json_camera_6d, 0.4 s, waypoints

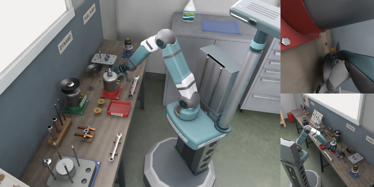R -175 -136 1560, -2 18 98, -99 -12 0, 96, tips 15 -8 123, 21 114 119, 4 105 125. Base. Camera 986, 1 -73 -68
{"arm": {"position": [-0.175, -0.136, 1.560], "rotation": [-0.115, 0.976, -0.185, -0.993, -0.116, 0.004], "gripper": 0.096, "thumb": [0.015, -0.008, 0.123], "index": [0.021, 0.114, 0.119], "middle": [0.004, 0.105, 0.125]}, "base": [0.000, 0.000, 0.000]}

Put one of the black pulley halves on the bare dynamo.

{"arm": {"position": [-0.175, -0.134, 1.559], "rotation": [-0.178, 0.945, -0.274, -0.984, -0.168, 0.061], "gripper": 0.087, "thumb": [0.013, 0.011, 0.125], "index": [0.021, 0.095, 0.125], "middle": [0.005, 0.087, 0.126]}, "base": [0.000, 0.000, 0.000]}
